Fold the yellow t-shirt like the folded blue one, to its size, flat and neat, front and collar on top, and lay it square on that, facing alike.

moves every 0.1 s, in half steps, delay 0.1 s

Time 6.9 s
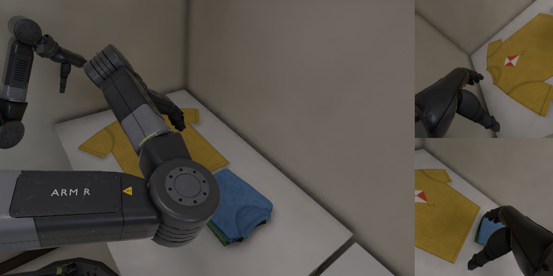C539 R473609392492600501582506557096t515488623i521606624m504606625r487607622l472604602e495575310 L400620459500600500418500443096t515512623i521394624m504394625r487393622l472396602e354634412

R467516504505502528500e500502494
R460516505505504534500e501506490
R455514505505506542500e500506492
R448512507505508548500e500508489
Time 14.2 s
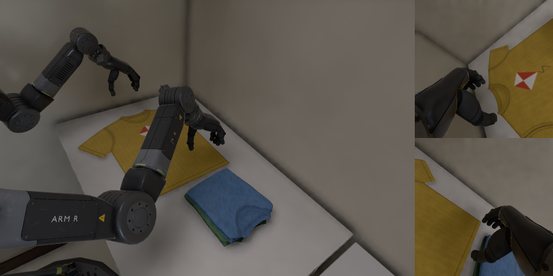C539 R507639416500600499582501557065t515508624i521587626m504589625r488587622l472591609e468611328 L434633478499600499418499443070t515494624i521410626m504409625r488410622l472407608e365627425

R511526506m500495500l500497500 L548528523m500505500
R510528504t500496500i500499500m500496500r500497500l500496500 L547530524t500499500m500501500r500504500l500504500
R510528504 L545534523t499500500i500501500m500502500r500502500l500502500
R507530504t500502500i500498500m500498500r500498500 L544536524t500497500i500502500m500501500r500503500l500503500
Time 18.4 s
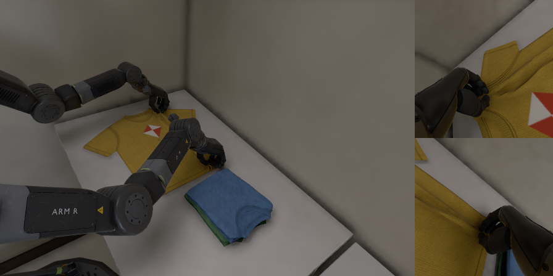C539 R512665420500600500582500557006t516542621i521561624m504565624r488564622l472566609e466611331 L460665494500600500418500442007t516460620i521439623m504435624r488437622l472434609e383619428

Rt500498501i500499501m500498501r500496500l501496500 Lt500502501i500501501m500502501r500503500
Rt500501500i500498500m500497500 Lt501492497i500506499m500504499l500502500
Rt500504499i500496499m500497500r500497500l500497500 Lt501486495i500509498m500506499r500502500l500502500
Rt501512495i500492497m500495498 Lt502479490i499512495m500508497r500502500l500502500
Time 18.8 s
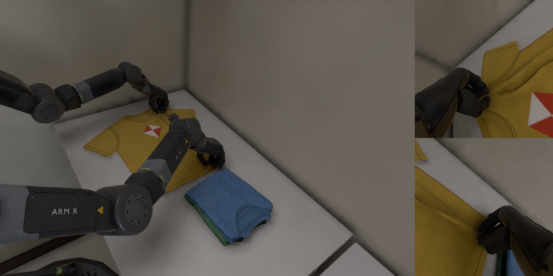C539 R512664420500600500582500557004t516541621i521559624m504562624r488560622l473561609e466611331 L460665494500600500418500442000t517456620i521443623m504439623r488440622l472438609e383619428

Rt502517492i500489496m500494498r500498500l500498500 Lt502481491i499512495m500507498r500503500l500503500
Rt502521489i499487495m500493498 Lt503480490i499514494m500506498
Rt502520489i499486495r500499500 Li499515495r500502500l500502500
Rt503519490i499485495m500493498r500498500l500499500 Lt503482491i499517494m500505499r500502500l500502500
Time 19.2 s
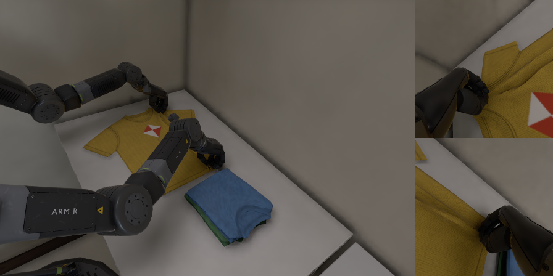C539 R512664420500600500582500557000t517549618i521556623m504559624r488558622l473559609e466611330 L460664494500600500418500442000t515452619i521441624m504444623r488443622l472441609e383619428

Rt502517491i499486495l500498500 Lt504481490m500506498r500503500l500503500
Rt502518490i499486494m500492497r500497500l500497500 Lt504480489i500518493m500506498r500503500l500503500
Rt502519490i499485494m501492497 Lt504479489i499519493m501507498r500503500l500503500
Rm501492497l500498500
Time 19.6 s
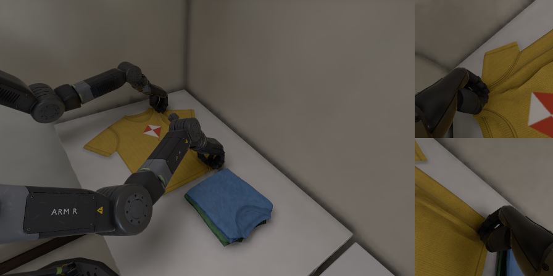C539 R512664420500600500582500557000t516550619i521556624m504557624r488555622l473557609e466611331 L460664494500600500418500442000t516452620i521442625m504445623r488446622l472444609e383619428

Ri499484493m501492497r500499500 Lt504478489i499519492m501507498r500502500l500502500
Rt503520489i499483493m500491497r500498500l500498500 Lt505478488i501521491m500507497
Lt504477488r500502500l500502500
Li495519492m500508497
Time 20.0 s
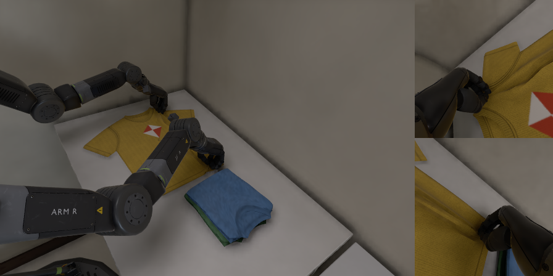C539 R512664420500600500582500557000t516550619i521556625m504557625r488553622l472555610e466611331 L460664494500600500418500442000t516450620i526446625m504446624r488448622l472447609e383619428

R500498497t503521488i499482492m501491496 L500498497r500502500
R500494497501500499500r500499500l500499500 L500494497t503478487m501509496l501502500
R500488497m501491496 L500486497501500499500m501511495r500502500
R500478497501500499500t502521488i493486493m501491496 L499476499
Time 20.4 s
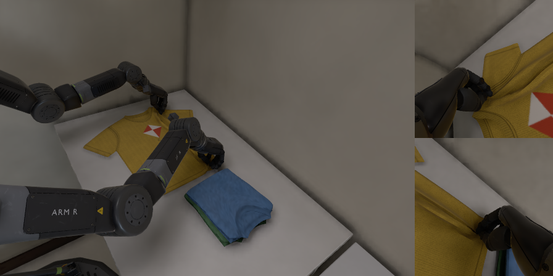C539 R512663420501600500582499557000t517553618i527550623m504555624r488552622l472554610e466611330 L460664494500600500418500442000t516447619i527451624m503445626r488450622l473449609e383619428

R500470497501500499500i493489495r500499500l500499500 L499468499503500497500i493512494
R501464499503500497500t503511494i497491496 L500462497t503488493i495508497l500501500
R501462499503500497500t501481509i501507503m500503502l500498500 L500462497503500497500t503492496
R501462499503500497500t501485509i500503503m500499502r500496500l500496500 L500460500m501503499r500501500
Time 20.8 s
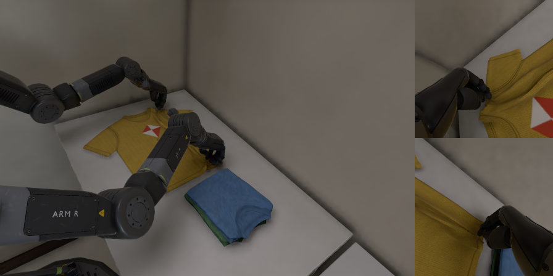C539 R513657420502600502582497557000t514559616i522549623m504553624r488551622l472552610e467611329 L460657494502600502418503442000t514437614i522454623m504453622r488451622l473450609e382619428

R501462499i499501502r500498500l500498500 L500462500500500497500t504492495i497511494l500501500
R500466497501500499500t501489505i499500500m501500500r500501500l501502500 L501466499500500497500t505491495i497512494r500498500l500497500
R500480497t503503498i498491495m501495497 L500480497m501505498r500497500
Rt501497500i499494498m501496498 Lt504495497i497509495m501504498
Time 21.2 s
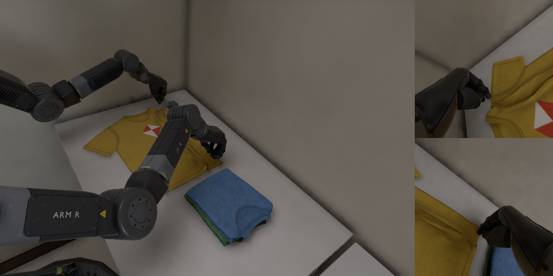C539 R513651420503600503582496557000t514558618i522551624m504552625r488550622l473552610e468610328 L460651494503600502418504442000t515436614i523454623m504452623r488450622l473448609e382619429

Rt500488504i500500501m500499500 Lt501502502i498505497m500501499
Rt500488504i501501501 Lt499508506i498500499m499499500
Rt499487504i501502501m500501500r500501500l499501500 Lt498510506i499499499m499498500r500499500l500499500
R497498497t499486504i501504501m500502501r500502500l500502500 L500496494t499516508i500495500m499496501r500498500l500498500
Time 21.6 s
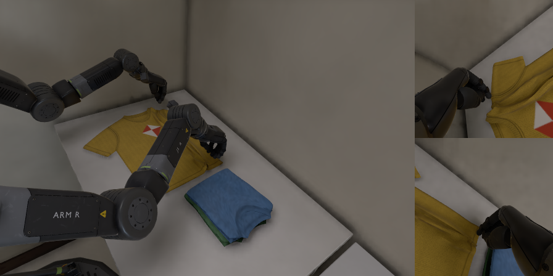C539 R513651420503600503582496557000t514556617i523550625m503551625r488551622l473553610e468610328 L460651494503600502418504442000t514437616i523453622m503452623r488449622l473447609e382619429

Rt498479504i502510503m499508501r500508500l499508500 L501496493t498526510i500489501m499490502r500493500l500495500
R497500497t498476505i502513504l500510500 L500498492t498529510i502485501r500490500l500493500
R497500497t498477505i502512503m500509501r500507500l500506499 L501500493i502490502m499490503r500494500l500494500
R496500499t499486503i500510502m501508501r500506500l500505500 L501500493t498527508i503488502m499491502r500498500l500494500
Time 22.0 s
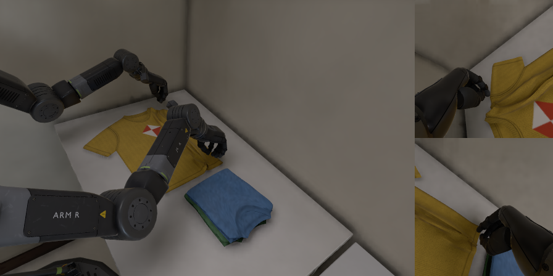C539 R512651420503600503582496557010t512535621i525561628m503558625r488559622l472562609e468611328 L461651493503600502418504442000t514442619i524447621m503447623r488440622l472440609e381619429

R496500499t500494501i499505499m501507500r500506500l500505500 L501500493t497527507i502492502m499491502r500498500
Rt501495501i499507500m500507500r500506500l500506500 L500500494t498521505i502490502m500492501r500495500l500495500
R497502497499500501500t501496501i498504499m500504500 L500502494t500509500i499497501r500497500l500498500
Rt501496501i498503498m500504500r500504500l500504500 L500502494t501506500i499496501m500496500r500498500l500497500
